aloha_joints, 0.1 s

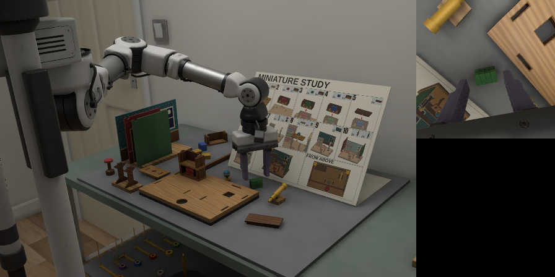R joints -38 98 103 112 87 75 46, 678 -130 51, 0 0 -100, -87 49 0, 50. Torso joints 665. Base. Camera -173 -848 543, 65 68 -33, 71 -70 -7
[-0.660, 1.711, 1.804, 1.959, 1.525, 1.306, 0.806, 0.45, 0.665, 0.000, 0.000, 0.000]

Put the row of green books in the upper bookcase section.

[-0.656, 1.684, 1.825, 1.953, 1.558, 1.296, 0.802, 0.45, 0.664, 0.000, 0.000, 0.000]
